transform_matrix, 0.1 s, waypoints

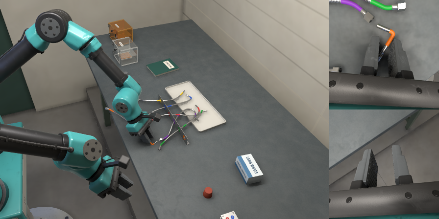R 499 -412 200, 63 -31 -71, -35 -93 10, 26. L 661 -90 21, 38 -33 -86, -75 -65 -8, 18. Camera 429 -876 953, 26 68 -69, 95 -32 4
right matrix: 0.697 -0.349 0.627 0.499 -0.183 -0.931 -0.315 -0.412 0.693 0.105 -0.713 0.200; gripper: 0.026
left matrix: 0.535 -0.754 0.382 0.661 -0.683 -0.652 -0.330 -0.090 0.498 -0.084 -0.863 0.021; gripper: 0.018

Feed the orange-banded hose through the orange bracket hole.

right matrix: 0.700 -0.354 0.621 0.499 -0.187 -0.929 -0.319 -0.411 0.689 0.107 -0.716 0.200
left matrix: 0.534 -0.754 0.382 0.661 -0.683 -0.651 -0.331 -0.090 0.498 -0.084 -0.863 0.019
